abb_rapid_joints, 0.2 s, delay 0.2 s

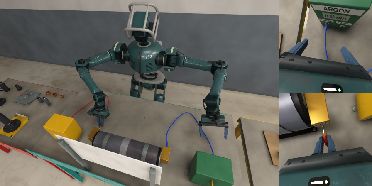R joints 98 33 -109 89 -104 63 -119, 589 -155 86, 41 1 -91, 2 -100 0, 14. L joints 115 78 -114 91 -106 68 -165, 511 538 157, 42 25 -87, 3 -97 -26, 110. Torso joints 389. Base. Camera 988 319 918, -65 -27 -71, -31 95 -7
T_ROB_R: MoveAbsJ [98.1,33.0,-108.5,89.4,-104.4,62.9,-119.1], vmax, fine, tool0;
T_ROB_R: g_MoveTo 14.1;
T_ROB_L: MoveAbsJ [114.5,78.4,-114.5,91.4,-106.1,68.4,-165.3], vmax, fine, tool0;
T_ROB_L: g_MoveTo 109.6;
Set_torso [389.3];
Set_base [0.0,0.0,0.0];

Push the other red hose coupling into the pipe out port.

T_ROB_R: MoveAbsJ [97.3,31.4,-108.1,85.3,-103.3,62.4,-121.8], vmax, fine, tool0;
T_ROB_R: g_MoveTo 0.0;
T_ROB_L: MoveAbsJ [114.4,78.2,-114.5,91.2,-106.0,68.3,-165.3], vmax, fine, tool0;
Set_base [-0.1,0.0,0.0];
